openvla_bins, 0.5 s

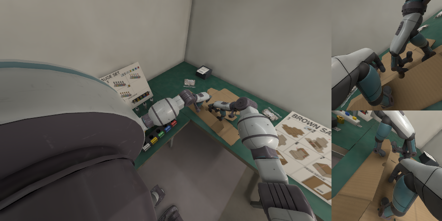R 383 32 870, -1 60 80, -52 -69 50, 33, tips 24 21 136, 24 95 138, 8 54 93. L 296 -48 876, 29 40 87, -77 64 -4, 30, tips 22 -24 134, 24 -95 139, 8 -55 93. Base. Camera 1514, 0 -61 -79

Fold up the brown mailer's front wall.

128 128 128 128 128 128 68 129 129 129 128 127 128 128 128 128 128 128 128 128 128 128 83 127 129 127 128 128 128 128 128 128 128 128 128
